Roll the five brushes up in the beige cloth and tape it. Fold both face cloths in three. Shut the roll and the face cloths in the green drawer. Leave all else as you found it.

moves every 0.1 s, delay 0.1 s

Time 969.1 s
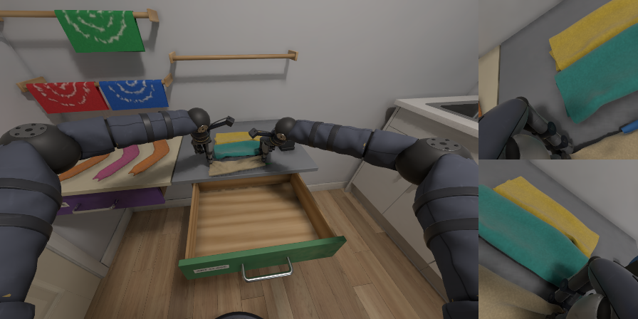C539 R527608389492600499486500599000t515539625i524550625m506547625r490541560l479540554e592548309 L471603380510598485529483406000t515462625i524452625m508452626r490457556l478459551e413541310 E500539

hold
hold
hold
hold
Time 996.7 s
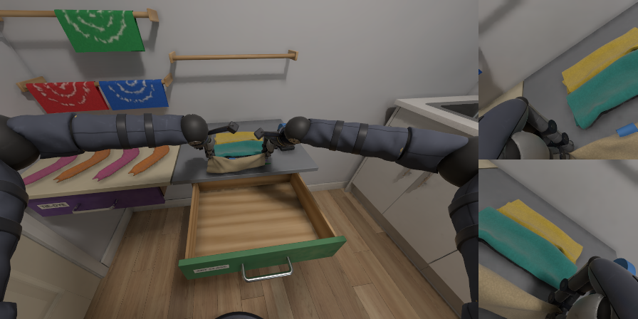C539 R528596379489599512485486598000t515539625i524549625m506547625r490541560l479540554e603543301 L473591371504599515520513403000t514457625i525450626m505452626r490457556l478458551e404534304 E500539

hold
hold
hold
hold
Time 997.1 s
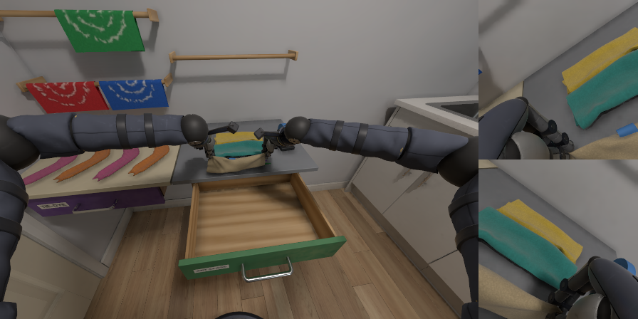C539 R528596379489599512485486598000t515539625i524549625m506547625r490541560l479540554e603543301 L473591371504599515520513403000t514457625i525450626m505452626r490457556l478458551e404534304 E500539

hold
hold
hold
R500498499 L500498499501500500500
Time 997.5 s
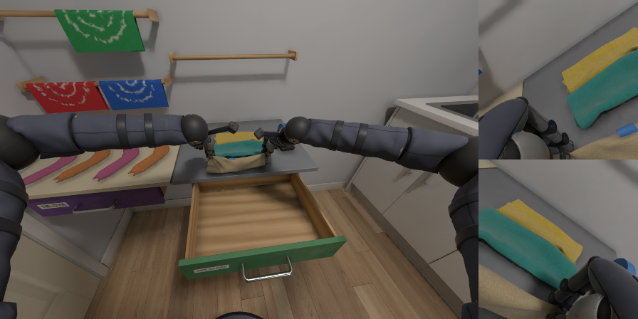C539 R528596379489599512485486598000t515539625i524549625m506547625r490541560l479540554e603543301 L473591371504599515520513403000t514457625i525450626m505452626r490457556l478458551e404534304 E500539

R500497497 L501497498e500495499
R501495496 L501496496
R501494494501500500500 L501495494501500500500
R501494493 L501495492501500501500
